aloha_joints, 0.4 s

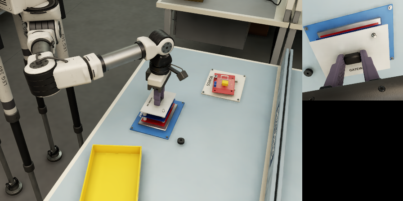R joints 45 95 -84 111 -83 94 50, 694 82 81, 0 0 -100, 28 -96 0, 30. Torso joints 618. Base. Camera 1214 -689 837, -45 63 -63, 81 59 1
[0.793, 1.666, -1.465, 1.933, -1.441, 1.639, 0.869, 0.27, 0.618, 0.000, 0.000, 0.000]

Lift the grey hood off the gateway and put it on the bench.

[0.793, 1.683, -1.442, 1.926, -1.418, 1.654, 0.867, 0.18, 0.618, 0.000, 0.000, 0.000]
